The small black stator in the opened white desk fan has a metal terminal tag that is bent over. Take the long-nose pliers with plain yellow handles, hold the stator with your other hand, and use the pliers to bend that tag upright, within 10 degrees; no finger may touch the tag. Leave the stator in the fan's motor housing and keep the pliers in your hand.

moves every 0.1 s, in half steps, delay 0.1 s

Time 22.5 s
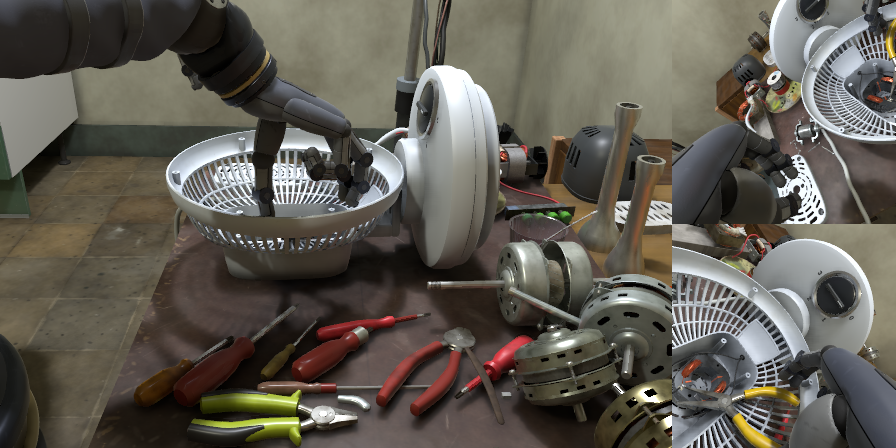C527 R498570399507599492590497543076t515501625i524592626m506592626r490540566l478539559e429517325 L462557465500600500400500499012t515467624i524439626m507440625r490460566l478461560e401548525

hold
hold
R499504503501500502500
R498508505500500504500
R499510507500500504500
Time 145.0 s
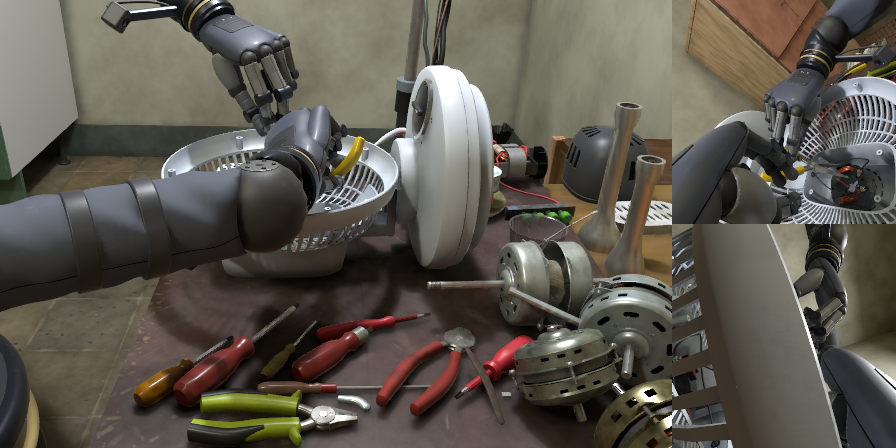C527 R503570417553554565466443575006t515536624i524556625m506557626r490543556l478542551e419552331 L484563434535593485440534572011t515466625i524440625m506440625r490460566l479460559e410501521

L515520494
L518514490
L516510491
L515502494
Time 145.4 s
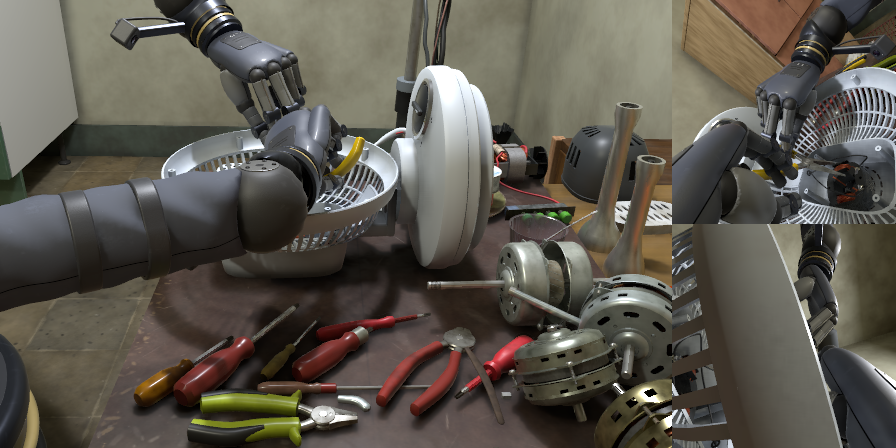C527 R503570417553554565466443575006t515536624i524556625m506557626r490543556l478542551e419552331 L488566432534593485440534572011t515466625i524440625m506440625r490460566l479460559e413503519

L513498495
L511494495
L511494495m500499500
L511494495
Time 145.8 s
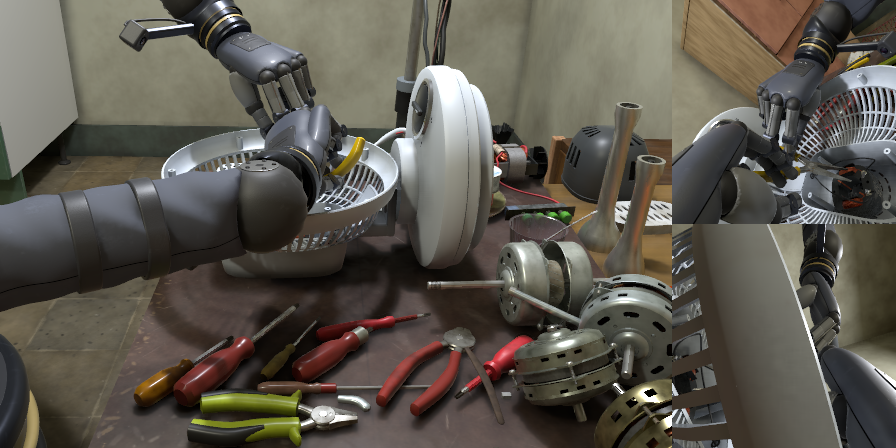C527 R503570417553554565466443575006t515536624i524556625m506557626r490543556l478542551e419552331 L490566431534593485440534572011t515466625i524440625m506440625r490460566l479460559e414502516

L511496495
L509498496
L507498497
hold
